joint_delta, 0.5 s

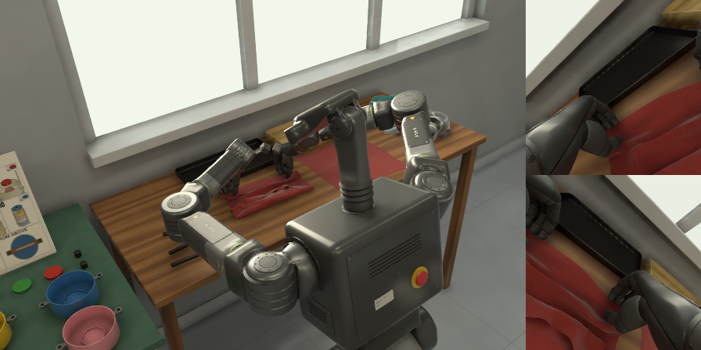R joints 118 43 -116 94 -114 51 -116, 641 -218 15, 1 0 -100, 100 0 1, 18, tips 15 32 124, 21 64 125, 4 65 125, -13 64 122, -28 66 109. L joints 98 9 -87 71 51 -74 67, 667 -21 15, 1 0 -100, -100 0 -1, 18, tips 15 -32 124, 21 -64 126, 4 -64 126, -13 -64 122, -28 -66 109. Torso joints 147. Base. Camera -510 584 937, 71 -44 -55, -56 -83 -6

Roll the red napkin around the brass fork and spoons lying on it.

R514509505513510513494512t499492500i500506500m500505500r500507500l501507500 L509505507514506485501510t499508500i501495500m500495500r500494500l500494500 B500500500
